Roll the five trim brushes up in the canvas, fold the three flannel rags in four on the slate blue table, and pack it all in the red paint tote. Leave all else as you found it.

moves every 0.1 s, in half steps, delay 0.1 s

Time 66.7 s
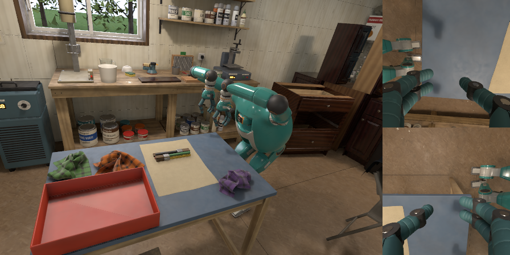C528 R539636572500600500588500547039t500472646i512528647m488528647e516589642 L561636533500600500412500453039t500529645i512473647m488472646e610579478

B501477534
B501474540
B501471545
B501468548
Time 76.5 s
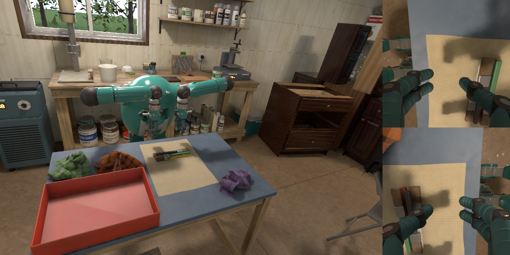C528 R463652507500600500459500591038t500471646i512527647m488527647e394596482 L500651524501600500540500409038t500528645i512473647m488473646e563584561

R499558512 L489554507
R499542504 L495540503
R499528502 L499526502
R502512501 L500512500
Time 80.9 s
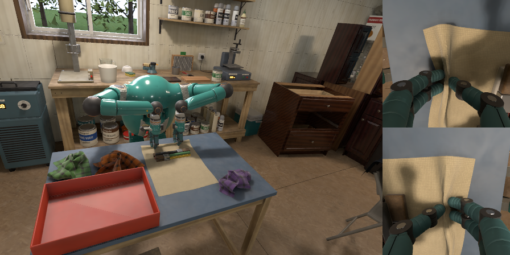C528 R465670507500600500459500591003t500490645i512510646m488511646e396606479 L499669522500600500541500409002t500509644i512490645m488490645e562592555

Rt500504500i500495500m500496500 Li500507497
Rt500504500i500495500m500495500 Lt500491496i500507498m500507497
Rt500505500i500495500m500495500
Rt500505500i500499500m500495500
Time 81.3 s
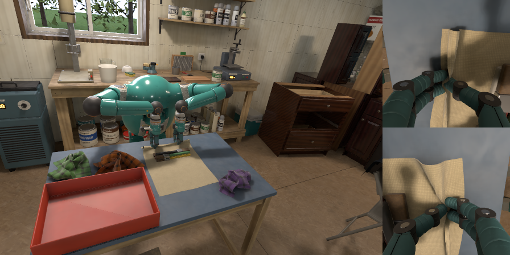C528 R465670506500600500459500591000t500493646i512506647m488508647e396606479 L499669521500600500541500409000t500505643i512494644m488493645e562592555

Rt500501499m500494499 Li500507497m500508497
Rt500505498i500495498m500496498
Rt500510495i500490496m500492496
Rt500516492i500486494m500489494
R498504499t500518491i500485493m500487494
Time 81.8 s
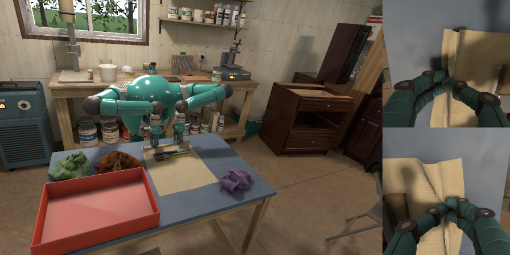C528 R465670506500600500459500591000t500494646i512506648m488506647e396606479 L499669521500600500541500409000t500505643i512494645m488493645e562592555

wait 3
R500500500
R499496502
R499490502t500511494i500490495m500492496
R499486502t500503498i500497498m500497498
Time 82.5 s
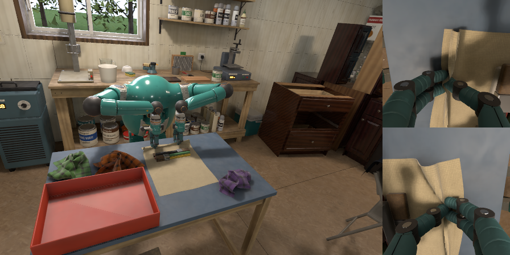C528 R465670506500600500459500591000t500495646i512505647m488505647e396605479 L499669521500600500541500409000t500505643i512494645m488493645e562592555

R499486502t500492499i500507499m500507499
R499488502t500496500i500503500m500503500
Rt500488500i500510500m500511500
R499498502t500495500i500505500m500505500
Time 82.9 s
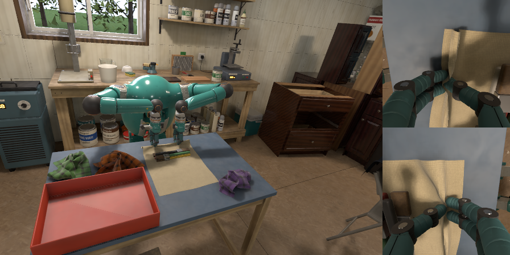C528 R465667507500600500459500591001t500490645i512509647m488509646e396604480 L499669521500600500541500409000t500505643i512494645m488493645e562592555

R499498502t500492500i500508500m500508500
R499498502t500497500i500504500m500504500
R500500503t500494500i500507500m500507500
R500500503
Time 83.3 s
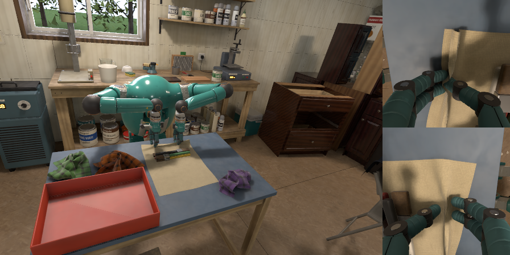C528 R465667507500600500459500591017t500482645i512516647m488516646e396604480 L499669521500600500541500409000t500505643i512494645m488493645e562592556

hold
Rt500496500i500504500m500504500
R499500502
hold
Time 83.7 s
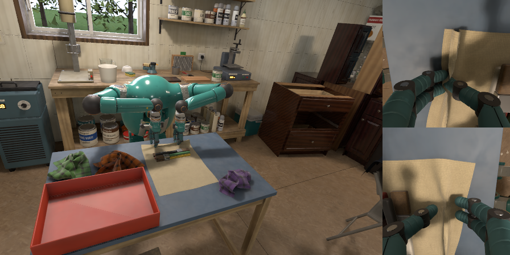C528 R465667507500600500459500591026t500478645i512521647m488522646e396604480 L499669521500600500541500409000t500505643i512494645m488493645e562592556

hold
Rt500498500i500502500m500502500
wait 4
R499502502t500499500i500501500m500501500
R499506502503500500500t500496500i500504500m500504500
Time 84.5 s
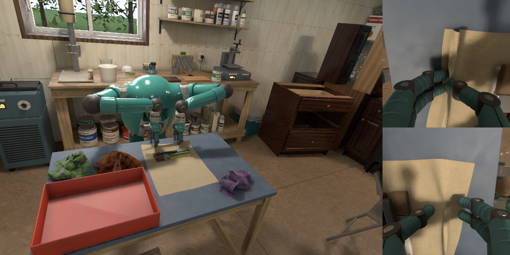C528 R465667508500600500459500591034t500474645i512525647m488525646e396604480 L499669521500600500541500409000t500505643i512494645m488493645e562592556

R500508500504500501500
R500510500506500502500
R500514500
R500514500
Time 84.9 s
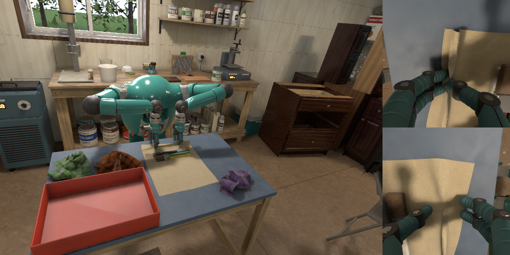C528 R465669508499600503459497591041t500470645i512529647m488529646e396605479 L499669521500600500541500409000t500505643i512494645m488493645e562592555

R500510500
R500506500
R500504500
hold
hold
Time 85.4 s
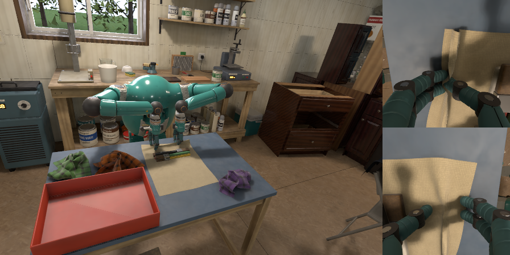C528 R465670508499600503459497591041t500470645i512529647m488529646e396606479 L499669521500600500541500409000t500505643i512494645m488493645e562592555

Rt500501500i500498500m500499500
R501502498t500505499i500495499m500496499
Rt500501500i500499500m500499500
R500502497t500505499i500496499m500496499
Rt500502501i500497500m500498501
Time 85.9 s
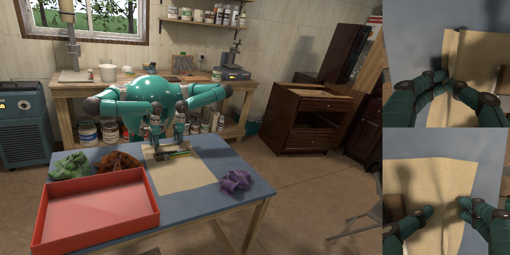C528 R465670507499600503459497591037t500472645i512526646m488527646e396607479 L499669521500600500541500409000t500505643i512494645m488493645e562592555

R501502498t500503501i500495500m500496501
R501502498t500503501m500496501
Rt500504500i500496500m500495500
R501504498t500505500i500496500m500494500
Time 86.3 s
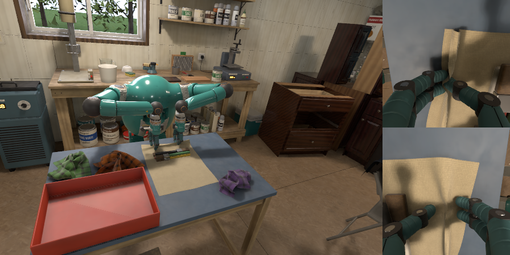C528 R465670507499600503459497591029t500476645i512522646m488523647e396607479 L499669521500600500541500409000t500505643i512494645m488493645e562592555

Rt500505500i500496500m500494500
R498504499t500505500i500496500m500495500
R498504499t500505500i500496500m500494500e500494500
R501504498t500505500i500496500
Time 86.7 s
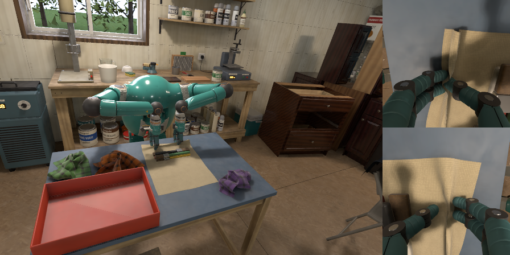C528 R465670506499600503459497591017t500481645i512517646m488516647e396606479 L499669521500600500541500409000t500505643i512494645m488493645e562593555

Rt500504500i500496500m500494500
R500502500t500504500i500496500m500494499
R500502497t500504500i500496500m500494499
Rt500504500i500496500m500495500
